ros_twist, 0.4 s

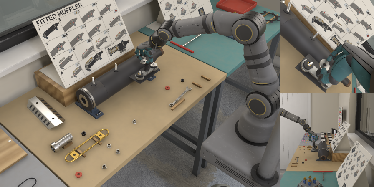R 573 57 985, 0 0 -100, 100 0 0, 15, tips 14 20 91, 14 57 92, 5 38 53. Base. Camera -209 931 1828, 51 -55 -66, -74 -68 0

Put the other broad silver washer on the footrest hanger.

twist: {linear: {x: 0.005, y: 0.023, z: -0.060}, angular: {x: 0.00, y: 0.00, z: 0.00}}
gripper: {position: 0.000}
thumb: {thumb_x: 0.000, thumb_y: 0.000, thumb_z: 0.000}
index: {index_x: 0.000, index_y: 0.000, index_z: 0.000}
middle: {middle_x: 0.000, middle_y: 0.000, middle_z: 0.000}
cmd_vel: {linear: {x: 0.000, y: 0.000}, angular: {z: 0.000}}
